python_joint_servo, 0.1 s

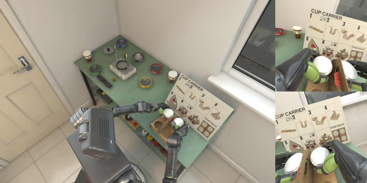R joints 25 19 -38 103 9 -56 88, 556 -28 102, 30 69 -66, 91 -42 -3, 60, tips 15 11 124, 20 87 125, 4 86 125, -12 82 122, -28 83 109. L joints 23 24 -34 104 15 -55 84, 556 69 102, 29 -68 -67, -91 -41 2, 60, tips 16 -9 124, 21 -84 125, 4 -84 125, -12 -79 121, -27 -81 109. Torso joints 433. Base. Camera 13 -325 1266, 34 48 -81, 79 -61 -3
right.servo_j([0.430, 0.327, -0.656, 1.790, 0.163, -0.983, 1.530])
right.gripper.move(0.060)
right.move_thumb(0.015, 0.011, 0.124)
right.move_index(0.020, 0.087, 0.125)
right.move_middle(0.004, 0.086, 0.125)
right.move_ring(-0.012, 0.082, 0.122)
right.move_little(-0.028, 0.083, 0.109)
left.servo_j([0.401, 0.415, -0.596, 1.821, 0.259, -0.952, 1.465])
left.gripper.move(0.060)
left.move_thumb(0.016, -0.009, 0.124)
left.move_index(0.021, -0.084, 0.125)
left.move_middle(0.004, -0.084, 0.125)
left.move_ring(-0.012, -0.079, 0.121)
left.move_little(-0.027, -0.081, 0.109)
torso.move(0.433)
base.move(0.000, 0.000, 0.000)

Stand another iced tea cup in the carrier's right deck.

right.servo_j([0.435, 0.315, -0.670, 1.780, 0.133, -0.997, 1.525])
right.gripper.move(0.045)
right.move_thumb(0.017, 0.032, 0.122)
right.move_index(0.021, 0.073, 0.125)
right.move_middle(0.005, 0.081, 0.125)
right.move_ring(-0.012, 0.081, 0.122)
left.servo_j([0.407, 0.405, -0.609, 1.816, 0.233, -0.973, 1.460])
left.gripper.move(0.046)
left.move_thumb(0.017, -0.030, 0.122)
left.move_index(0.022, -0.071, 0.125)
left.move_middle(0.004, -0.079, 0.124)
left.move_ring(-0.013, -0.076, 0.121)
left.move_little(-0.027, -0.082, 0.109)
